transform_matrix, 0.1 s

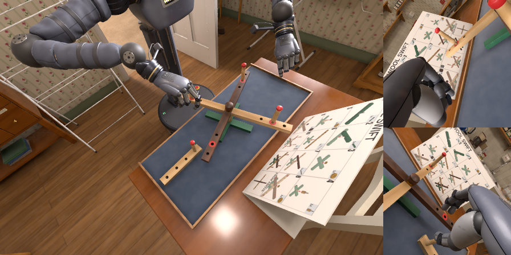R 505 -282 205, 28 -3 -96, 84 49 23, 42, tips 15 18 125, 24 75 126, 7 75 125, -10 40 65, -21 40 58. L 629 100 141, 38 -8 -92, -55 78 -30, 0, tips 21 -44 80, 18 -48 124, 6 -44 75, -10 -40 67, -22 -39 60. Base. Camera 835 -472 659, -47 26 -85, 66 74 -14
right matrix: -0.466 0.840 0.278 0.505 0.870 0.492 -0.030 -0.282 -0.162 0.228 -0.960 0.205; gripper: 0.042; thumb: 0.015 0.018 0.125; index: 0.024 0.075 0.126; middle: 0.007 0.075 0.125; ring: -0.010 0.040 0.065; little: -0.021 0.040 0.058
left matrix: -0.745 -0.549 0.379 0.629 -0.619 0.781 -0.084 0.100 -0.250 -0.297 -0.921 0.141; gripper: 0.000; thumb: 0.021 -0.044 0.080; index: 0.018 -0.048 0.124; middle: 0.006 -0.044 0.075; ring: -0.010 -0.040 0.067; little: -0.022 -0.039 0.060
base: 0.000 0.000 0.000

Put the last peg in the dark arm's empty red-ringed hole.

right matrix: -0.288 0.930 0.227 0.539 0.952 0.305 -0.041 -0.315 -0.107 0.204 -0.973 0.186; index: 0.024 0.075 0.125; middle: 0.007 0.076 0.126; ring: -0.010 0.040 0.066; little: -0.021 0.039 0.059
left matrix: -0.745 -0.549 0.379 0.629 -0.619 0.781 -0.084 0.101 -0.250 -0.297 -0.922 0.141; index: 0.017 -0.047 0.124; middle: 0.006 -0.043 0.075; ring: -0.010 -0.040 0.066
